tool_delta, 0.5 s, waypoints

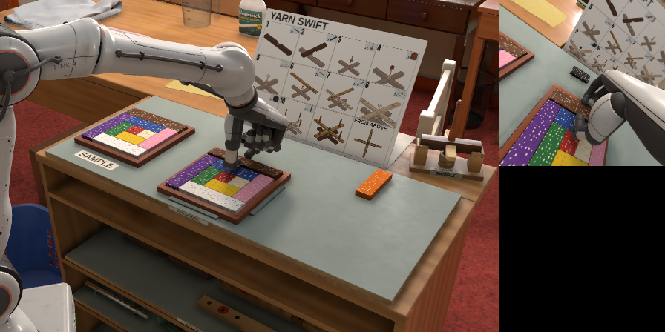R -5 673 1114, -11 99 -5, 54 10 84, 16, tips 24 40 155, 25 90 157, 9 64 89, -15 61 79, -31 60 72. Base. Camera 1563, 1 52 85, 100 -1 0

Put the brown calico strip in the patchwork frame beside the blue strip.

R500494443500500500519t496485513i497515509m500499508r500497509l501497508 B500500500
